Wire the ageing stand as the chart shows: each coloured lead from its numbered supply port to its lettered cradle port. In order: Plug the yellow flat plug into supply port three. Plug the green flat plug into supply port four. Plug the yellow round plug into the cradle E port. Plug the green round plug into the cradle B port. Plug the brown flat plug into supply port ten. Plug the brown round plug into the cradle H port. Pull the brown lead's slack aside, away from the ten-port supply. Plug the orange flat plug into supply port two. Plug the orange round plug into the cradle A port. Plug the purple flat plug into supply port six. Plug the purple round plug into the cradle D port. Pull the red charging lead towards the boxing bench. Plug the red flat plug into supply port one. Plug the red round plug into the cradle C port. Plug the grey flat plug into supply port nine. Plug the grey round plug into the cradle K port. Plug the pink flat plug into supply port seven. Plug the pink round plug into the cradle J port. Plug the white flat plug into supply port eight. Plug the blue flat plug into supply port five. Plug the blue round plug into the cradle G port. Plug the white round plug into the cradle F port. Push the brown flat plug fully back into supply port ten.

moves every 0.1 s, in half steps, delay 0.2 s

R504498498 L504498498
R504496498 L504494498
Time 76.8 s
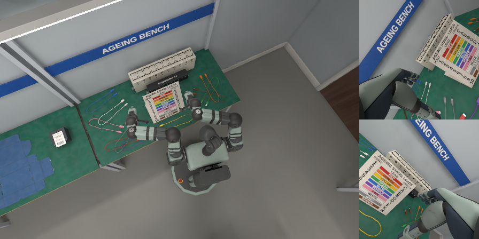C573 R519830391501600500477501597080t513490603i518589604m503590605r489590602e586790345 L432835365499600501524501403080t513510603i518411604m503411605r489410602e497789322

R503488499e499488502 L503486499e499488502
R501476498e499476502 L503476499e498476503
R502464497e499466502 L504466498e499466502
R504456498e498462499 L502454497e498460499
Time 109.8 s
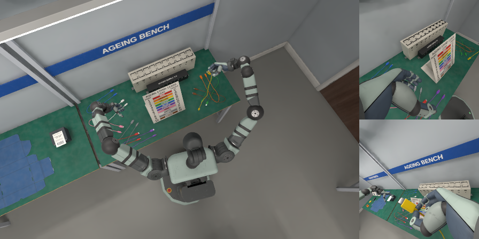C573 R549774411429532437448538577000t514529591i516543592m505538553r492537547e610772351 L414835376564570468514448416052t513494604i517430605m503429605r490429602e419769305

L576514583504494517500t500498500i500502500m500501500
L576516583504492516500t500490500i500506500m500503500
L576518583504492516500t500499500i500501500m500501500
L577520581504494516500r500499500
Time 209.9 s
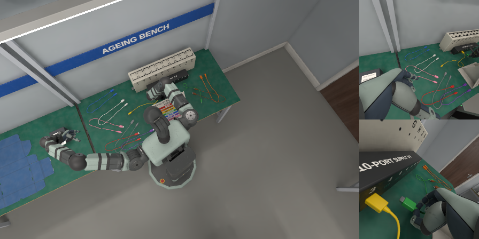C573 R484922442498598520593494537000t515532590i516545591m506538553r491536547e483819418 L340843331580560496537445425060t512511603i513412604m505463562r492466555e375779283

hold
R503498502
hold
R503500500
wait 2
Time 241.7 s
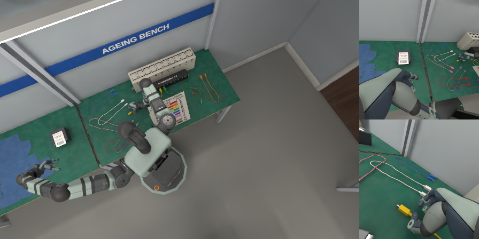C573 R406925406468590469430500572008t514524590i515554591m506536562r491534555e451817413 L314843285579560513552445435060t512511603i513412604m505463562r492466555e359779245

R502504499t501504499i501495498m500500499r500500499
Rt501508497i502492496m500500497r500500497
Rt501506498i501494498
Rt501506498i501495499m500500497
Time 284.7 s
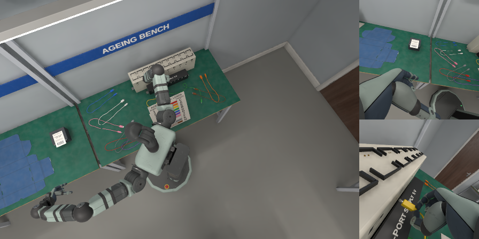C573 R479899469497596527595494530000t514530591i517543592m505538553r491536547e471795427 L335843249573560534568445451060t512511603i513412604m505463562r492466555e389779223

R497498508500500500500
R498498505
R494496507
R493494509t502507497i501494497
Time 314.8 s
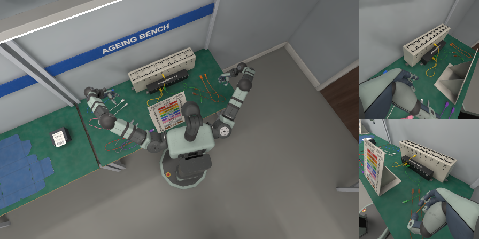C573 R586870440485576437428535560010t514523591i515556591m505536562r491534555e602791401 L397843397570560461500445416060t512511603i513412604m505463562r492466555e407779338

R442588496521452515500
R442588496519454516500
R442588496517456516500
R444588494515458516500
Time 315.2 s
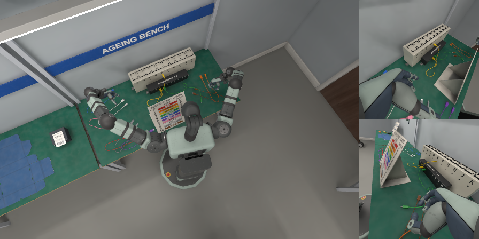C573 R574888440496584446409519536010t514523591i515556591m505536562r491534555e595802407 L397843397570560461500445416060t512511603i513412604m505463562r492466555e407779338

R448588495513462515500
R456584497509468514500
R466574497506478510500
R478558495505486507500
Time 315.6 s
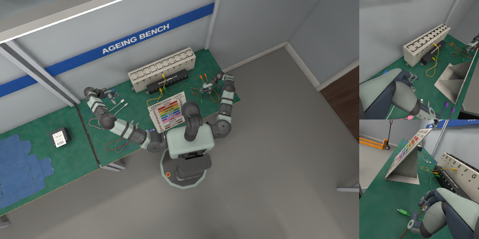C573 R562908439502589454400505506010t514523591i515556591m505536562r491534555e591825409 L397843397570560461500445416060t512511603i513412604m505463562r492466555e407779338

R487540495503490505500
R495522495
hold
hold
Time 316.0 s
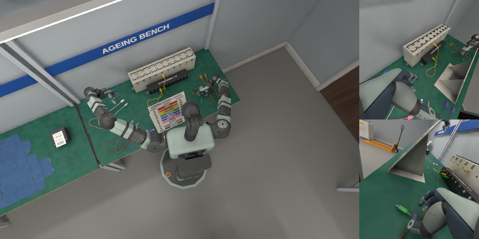C573 R557920439502590456400500496010t514523591i515556591m505536562r491534555e588843405 L397843397570560461500445416060t512511603i513412604m505463562r492466555e407779338

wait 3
R501496496
hold
R503496495
hold
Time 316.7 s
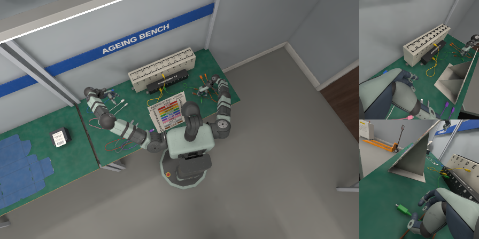C573 R557920439502590456400500496010t514523591i515556591m505536562r491534555e587844404 L397843397570560461500445416060t512511603i513412604m505463562r492466555e407779338

hold
hold
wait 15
R496510491t500501499
R491524486500500502500t500503499i500497500
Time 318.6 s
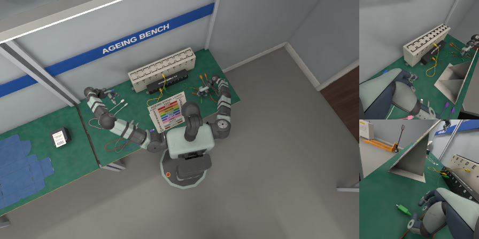C573 R557920439502590456400500496010t514523591i515556591m505536562r491534555e587843405 L397843397570560461500445416060t512511603i513412604m505463562r492466555e407779338

R491534484t500501500i500499500
R493536486500502500500t500501500i500499500
R496532491t500499500
R499524496
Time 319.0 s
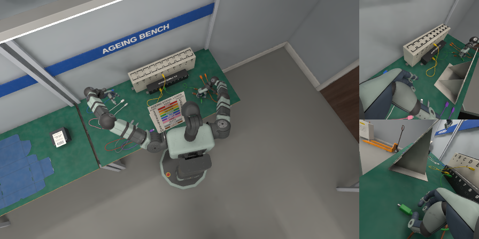C573 R555926437501590456400500496007t514525590i515554591m505536562r491534555e586847403 L397843397570560461500445416060t512511603i513412604m505463562r492466555e407779338

R501512496
R501502496
hold
Rt500501500i500499500
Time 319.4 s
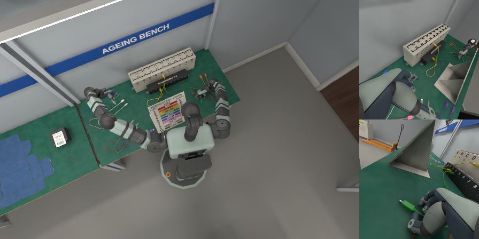C573 R555931436501590456400500497008t515525590i515555591m505536562r491534555e584852401 L397843397570560461500445416060t512511603i513412604m505463562r492466555e407779338

Rt500504501i500495501
hold
Ri501495500
Ri501494500
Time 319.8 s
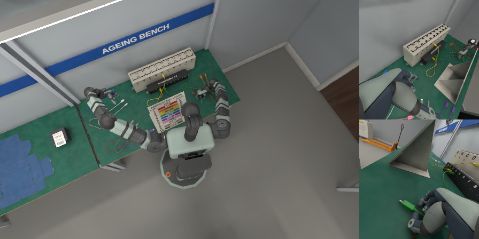C573 R555931436501590456400500497005t515526590i515552592m505536562r491534555e584852401 L397843397570560461500445416060t512511603i513412604m505463562r492466555e407779338

Rt500502500i501494500
Ri500495500
Rt500503500i501495499
Rt500500499i500499499
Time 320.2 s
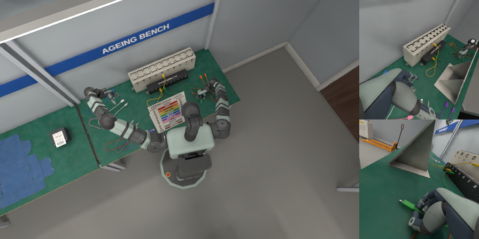C573 R555931436501590456400500497000t515528591i516546592m506536562r491534555e584852401 L397843397570560461500445416060t512511603i513412604m505463562r492466555e407779338

Rt500504498i501495497m500500499
Rt500508496i501492495m500500497r500500498
Ri501493496
Rt500505499i500496498m500500497r500500498
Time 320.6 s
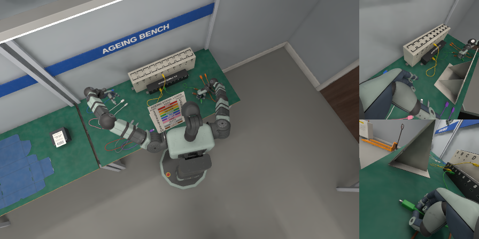C573 R555931436501590456400500497000t515529590i516544592m506536562r491534555e584852401 L397843397570560461500445416060t512511603i513412604m505463562r492466555e407779338

Rm500500497r500500498
Rr500500498
Rt500506498i501494497m500500497r500500498
Rt500507497i501493496r500500498
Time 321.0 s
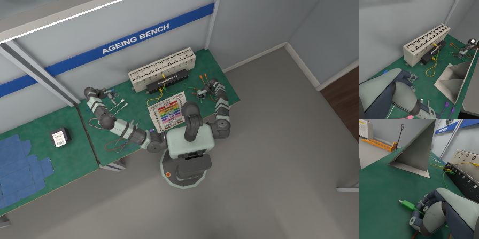C573 R555931436501590456400500497000t515529590i516543592m506536557r492534552e584852401 L397843397570560461500445416060t512511603i513412604m505463562r492466555e407779338

Rt501508496m500500497r500500498
Rt501509496i501492495r500500498
Rt501510495i499491494m500501498r500501498
Rt501511495r500501498
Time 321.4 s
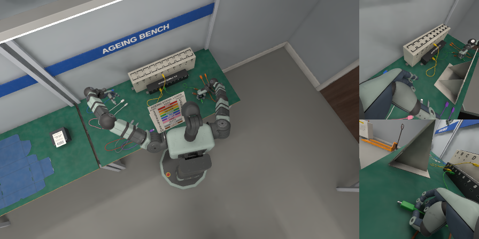C573 R555931436501590456400500497000t515529590i519542592m506536554r492534550e584852401 L397843397570560461500445416060t512511603i513412604m505463562r492466555e407779338

Rm500501499
Ri501491494r500501499
hold
hold
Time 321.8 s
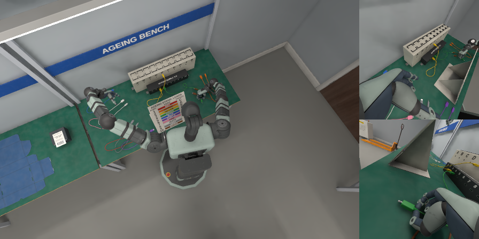C573 R555931436501590456400500497000t515530590i517542592m506538553r491535548e584852401 L397843397570560461500445416060t512511603i513412604m505463562r492466555e407779338

hold
hold
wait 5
R500478498500502500500
R498452498500504500500e515466516
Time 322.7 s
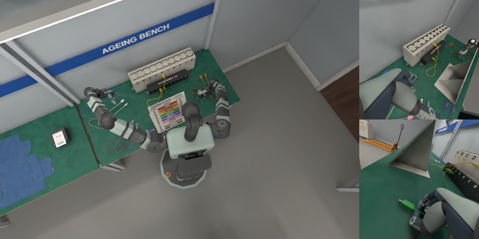C573 R555931436501590456400500497000t515530590i516542592m506538553r491536547e584852401 L397843397570560461500445416060t512511603i513412604m505463562r492466555e407779338

R498426500502508500500t501508497i501493496r500500499
R494408499500512502500t501507497i501494496e507406536
R494398501498520502500t501508496i501493495e493374541
R495398503498528502500t502509496i499492495e480366528
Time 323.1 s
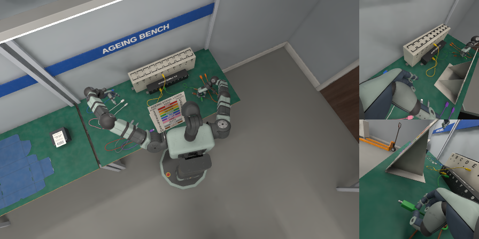C573 R554919437500590457400500501000t514530591i518542592m506538553r491536547e587844405 L397843397570560461500445416060t512511603i513412604m505463562r492466555e407779338

R494396507500538502500t502510495e476362515
R492392510500550502500t503511495i501490494
R493394513498558502500t503510495i502491494
R493404515498560502500t503511495i502490493
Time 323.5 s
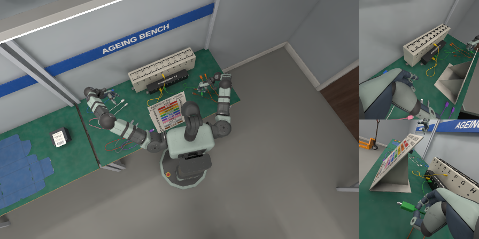C573 R552896440488590458404499527000t513530590i516542592m506538553r491536546e583813411 L397843397570560461500445416060t512511603i513412604m505463562r492466555e407779338

R490414516498560500500
R490422518498560500500
R490428518498562500500
R490432518500562500500t503509495i502491494
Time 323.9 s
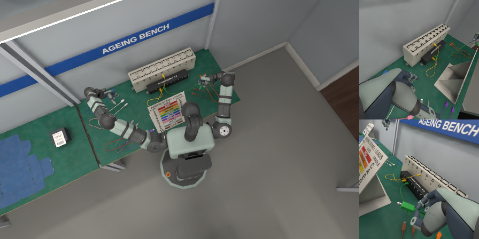C573 R549873445468590469430500572000t513530590i516542592m506538553r491536546e578781403 L397843397570560461500445416060t512511603i513412604m505463562r492466555e407779338

R488436518500562500500t502508496i501492495
R488440518500562500500t502507497i501493496
R490444518500558500500t503508496i502492495
R490448518500554500500t502505498i500495497
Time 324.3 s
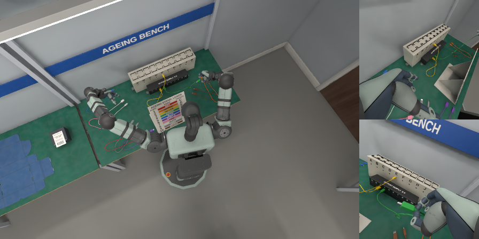C573 R547861450458590485467500594000t513530590i516542592m506538553r491536546e572768395 L397843397570560461500445416060t512511603i513412604m505463562r492466555e407779338

R490458516500544500500
R493470513500534502500r500500501e449486469
R498482508500520502500
R502492502500508500500
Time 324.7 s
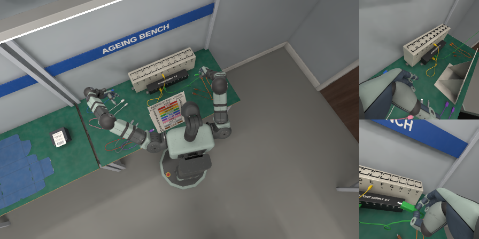C573 R544850454456590502504499600000t513530591i516543592m506538553r491536546e560758383 L396843397570560461500445416060t512511603i513412604m505463562r492466555e407779338

hold
hold
hold
hold
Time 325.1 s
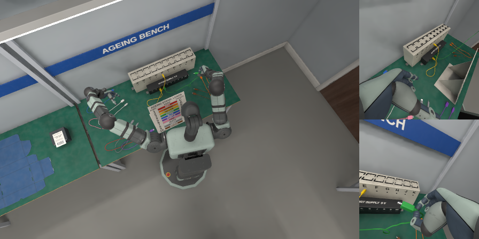C573 R543849456456589505510500599000t513530591i516543592m506538553r491536547e556757381 L397843397570560461500445416060t512511603i513412604m505463562r492466555e407779338

hold
R504500499
hold
R504500499
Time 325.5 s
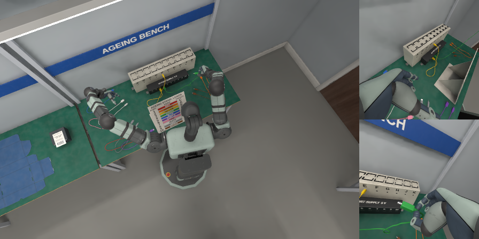C573 R543849455456590505510500599000t513530591i516543592m506538553r491536547e556757381 L397843397570560461500445416060t512511603i513412604m505463562r492466555e407779338

hold
hold
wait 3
B500504503
B499513508
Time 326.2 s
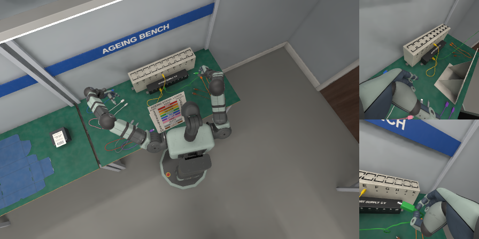C573 R544849456456590505510500599000t513530591i516543592m506538553r491536547e556757381 L397843397570560461500445416060t512511603i513412604m505463562r492466555e407779338

B498523513
B497532518
B496540523
B495546527
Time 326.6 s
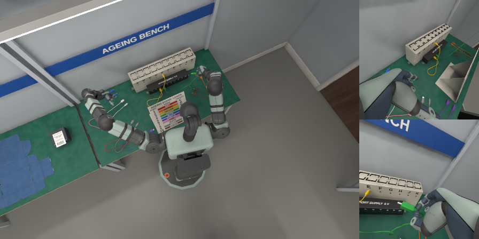C573 R534849455455589503507500600000t513530591i516543592m506538553r491536547e544757379 L389843392571560463503445416060t512511603i513412604m505463562r492466555e397779331

B495551530
B494554532
B494555533
B494555533
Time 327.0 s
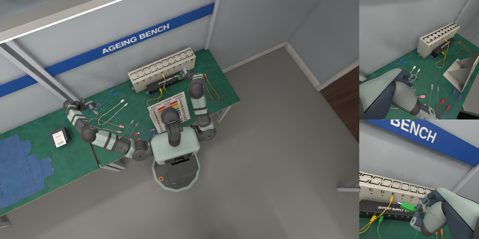C573 R504849448455590500500500600000t513530591i516543592m506538553r491536547e524757375 L364843375574560468509445417060t512511603i513412604m505463562r492466555e381779317

B494553532
B495549530
B496544526
B496537522
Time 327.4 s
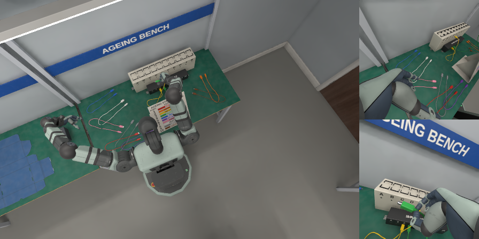C573 R463849436456590495488500599000t513530591i516543592m506538553r491536547e488757365 L332844347577560477518445418060t512511603i513412604m505463562r492466555e353779289

B497529517
B498520512
B499511507
hold
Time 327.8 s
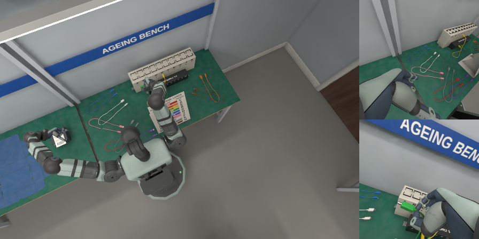C573 R442849428456590493483499598000t513530591i516543592m506538553r491536547e475757360 L316844332578560482523445419060t512511603i513412604m505463562r492466555e343779278

hold
hold
hold
hold
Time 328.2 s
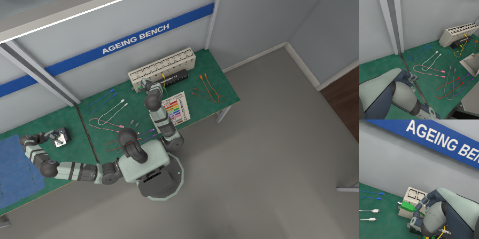C573 R439849426456589492482500598000t513530591i516543592m506538553r491536547e472757359 L314843329578560482524445420060t512511603i513412604m505463562r492466555e341779275

L500500496
hold
R506500501
hold
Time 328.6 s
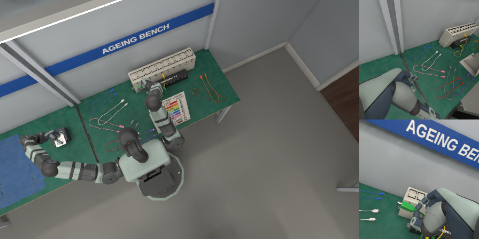C573 R438849426456590492481499598000t513530591i516543592m506538553r491536547e471757358 L314844328578560482524445420060t512511603i513412604m505463562r492466555e341779275

hold
hold
hold
hold
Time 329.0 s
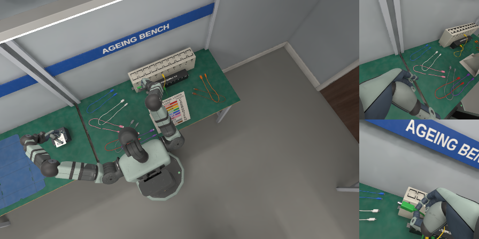C573 R439849426456589492482500598000t513530591i516543592m506538553r491536547e471757358 L314843329578560482524445420060t512511603i513412604m505463562r492466555e341779275

hold
hold
hold
hold
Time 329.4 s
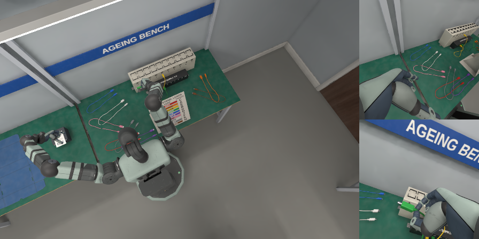C573 R438849426456590492481500598000t513530591i516543592m506538553r491536547e471757358 L314843329578560482524445420060t512511603i513412604m505463562r492466555e341779275

hold
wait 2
R487518495498506499500
R469538490495514497500
R457554490490530497500e459524500
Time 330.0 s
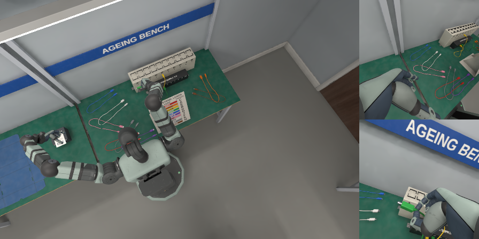C573 R438849426456590492481500598000t513530591i516543592m506538553r491536547e471757358 L314843329578560482524445420060t512511603i513412604m505463562r492466555e341779275

R455560491484544496500e470524509
R466556495481552497500t502506497i501494496e482526520
R477548501480556498500t502507497i501493496e489530528
R485546506479558500500t502508496i502492495e480536528
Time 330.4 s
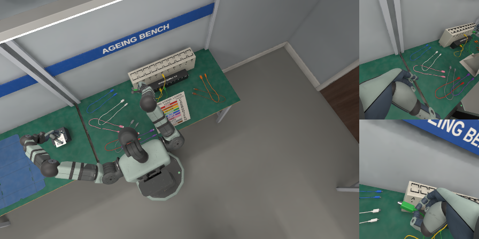C573 R428862424457590495508510599000t513530591i516543592m506538553r491536547e463763360 L314844329578560482524445420060t512511603i513412604m505463562r492466555e341779275

R493544510479558500500t502509496i501491494
R496544511480558503500t503510495
R501544514481556506500r500500499
R509548521482556508500
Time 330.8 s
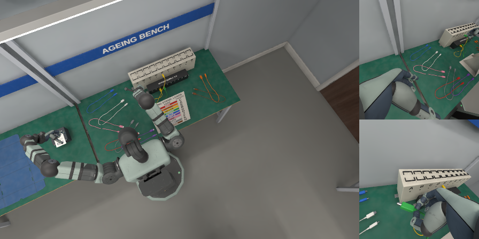C573 R425872426456590500549524584000t513530591i517542592m506538553r491536547e459771366 L314843329578560482524445420060t512511603i513412604m505463562r492466555e341779275

R520552529483556511500t502511494i501490493
R536558538484554512500
R551562548487548511500
R559558550493534508500
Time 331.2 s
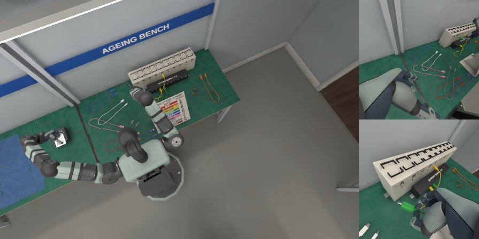C573 R427884432451587507577539551000t513530591i517542592m506538553r491536547e460783376 L314843329578560482524445420060t512511603i513412604m505463562r492466555e341779275

R561550547497518505500
R551536537498508504500t502510495i501492494
R538522526499504502500t502507497i501494496
R522508514t502506498i500495497
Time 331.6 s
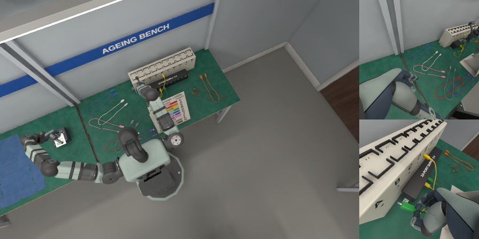C573 R439896443449585514584545531000t513530590i517542592m506538553r491536546e466794384 L314843329578560482524445420060t512511603i513412604m505463562r492466555e341779275

R508502502r500500501
hold
hold
R503498499
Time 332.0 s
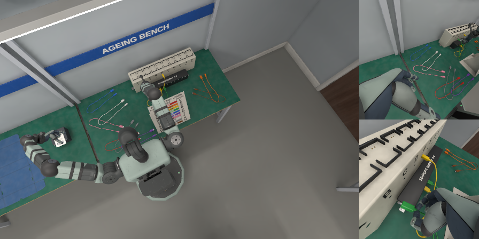C573 R442899446449585514584545530000t513530591i516543592m506538553r491536547e468795386 L314843329578560482524445420060t512511603i513412604m505463562r492466555e341779275

hold
R503498499500502500500
hold
hold
hold
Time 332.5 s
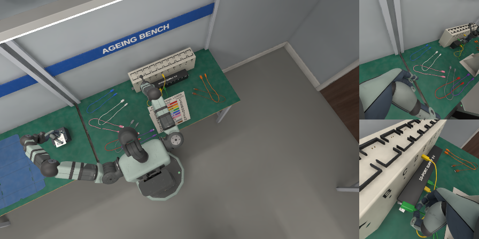C573 R442898446449585515584545529000t513530591i516543592m506538553r491536547e468795386 L314843329578560482524445420060t512511603i513412604m505463562r492466555e341779275

hold
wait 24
R501502507498502499500
R499506515497506496500
R496506516497506496500
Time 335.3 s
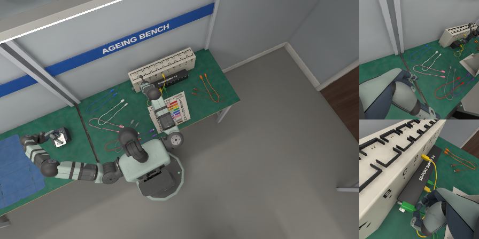C573 R442899446449585515584545529000t513530591i516543592m506538553r491536547e467796386 L314843329578560482524445420060t512511603i513412604m505463562r492466555e341779275

R494504515497504496500
R496502511
R498498508
R499496506
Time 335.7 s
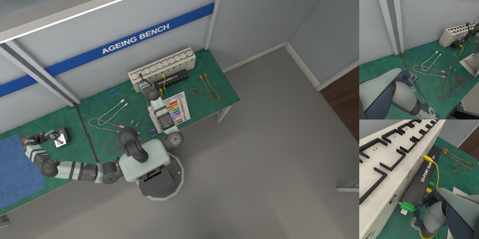C573 R440900450453587515587543525000t513530591i516543592m506538553r491536547e465801386 L314843329578560482524445420060t512511603i513412604m505463562r492466555e341779275

R497496505
R496496507
R493496508t502507497i501493496
R492496511t503508496i502492495
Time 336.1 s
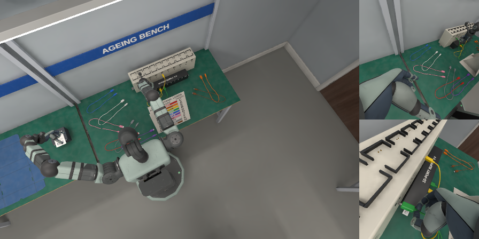C573 R440900451453587514587543525000t513530591i516543592m506538553r491536547e465803386 L314843329578560482524445420060t512511603i513412604m505463562r492466555e341779274

R489496517t503509496i501491494
R487494520t503510495
R488494523i502490494r500500499
R490496518t504511494i502490493
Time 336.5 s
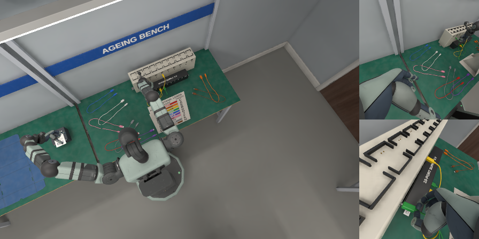C573 R439900452453587514587543524000t512530591i516543592m506538553r491536547e464805386 L314843328578560482524445420060t512511603i513412604m505463562r492466555e341779275

hold
R498496508
R502496501
R506496494
